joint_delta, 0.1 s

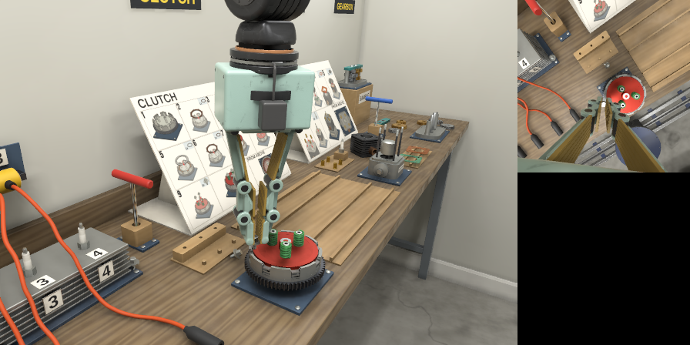R joints 8 40 106 1 32 -147, 782 -95 943, 2 1 -100, -67 -74 -2, 8. Torso joints 156. Camera 482 373 1250, 50 -79 -36, -84 -54 2

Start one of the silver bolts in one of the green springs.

R519483517490511368492
